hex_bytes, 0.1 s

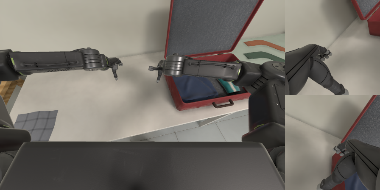R 90 427 384, -16 98 9, 14 -7 99, 81, tips 13 -12 102, 18 89 104, 3 91 105, -10 91 102, -24 89 85. L -135 426 400, 17 98 4, -14 7 -99, 81, tips 13 12 102, 18 -90 103, 3 -91 104, -10 -91 101, -24 -88 85. Base. Head 0 60. Camera 1415, 0 87 50, 100 0 0

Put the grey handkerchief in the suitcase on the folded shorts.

80080080080080080000080080080080080080080080080080080080080080080080080080080080080000080080080080080080080080080080080080080080080077B99282B800800
